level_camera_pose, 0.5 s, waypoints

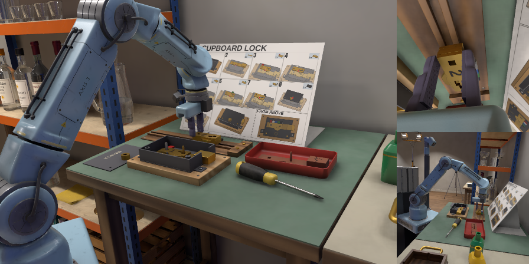R -21 334 1020, 0 100 1, 58 -1 82, 29. Base. Camera 375, -2 32 95, 100 7 0
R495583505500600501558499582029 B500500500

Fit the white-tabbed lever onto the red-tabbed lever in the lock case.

R487573494501600500558500582000
